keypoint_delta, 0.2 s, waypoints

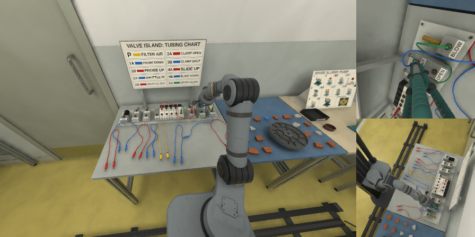R 173 557 732, -6 80 60, 90 30 -31, 14. Base. Head -5 44. Camera 633, 0 69 72, 100 0 0

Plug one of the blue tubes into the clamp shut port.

R500516501513508490487499498
